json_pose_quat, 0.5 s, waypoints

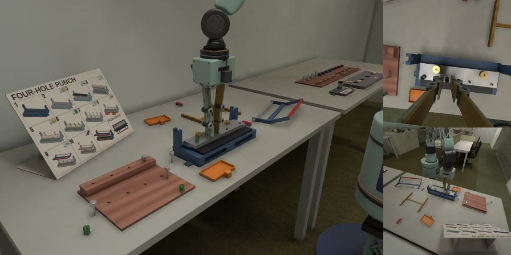R 484 -511 85, 0 1 -100, -100 2 0, 23. Base. Camera 1210 102 486, -66 -65 -39, -70 71 0
{"arm": {"position": [0.484, -0.511, 0.085], "rotation": [0.002, -0.700, 0.714, 0.002], "gripper": 0.023}, "base": [0.000, 0.000, 0.000]}

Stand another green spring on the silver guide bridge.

{"arm": {"position": [0.487, -0.511, 0.105], "rotation": [0.002, -0.699, 0.715, 0.002]}}
